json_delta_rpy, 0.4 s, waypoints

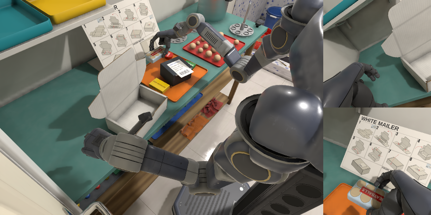R 601 -314 920, 17 38 -91, 98 -13 13, 54, tips 15 11 124, 24 82 125, 6 79 126, -10 43 55, -22 42 51. L 442 263 972, 13 -15 -98, -99 3 -14, 62, tips 15 -8 124, 24 -85 125, 7 -85 125, -10 -41 66, -21 -39 59. Base. Camera 149 462 1544, 31 -57 -76, -87 -50 2

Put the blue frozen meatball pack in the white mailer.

{"right": {"position": {"x": -40.5, "y": 27.7, "z": 76.3}, "rotation": {"roll": 0.3, "pitch": -0.1, "yaw": 1.7}, "grip": 0.41, "thumb": {"thumb_x": -0.1, "thumb_y": 12.0, "thumb_z": -1.1}, "index": {"index_x": -0.3, "index_y": -5.2, "index_z": -0.3}, "middle": {"middle_x": -0.2, "middle_y": -7.3, "middle_z": -1.3}, "ring": {"ring_x": -0.2, "ring_y": 0.4, "ring_z": -0.2}, "little": {"little_x": 0.7, "little_y": -0.9, "little_z": 0.7}}, "left": {"position": {"x": 0.1, "y": 0.0, "z": -0.2}, "thumb": {"thumb_x": 0.1, "thumb_y": -0.1, "thumb_z": 0.0}, "index": {"index_x": -0.1, "index_y": 0.0, "index_z": -0.2}, "middle": {"middle_x": 0.0, "middle_y": -0.1, "middle_z": 0.0}, "ring": {"ring_x": 0.0, "ring_y": 0.1, "ring_z": -0.5}, "little": {"little_x": 0.3, "little_y": 0.0, "little_z": 0.2}}, "base": {"forward": -0.1, "left": 0.1, "turn_left": 0.0}}
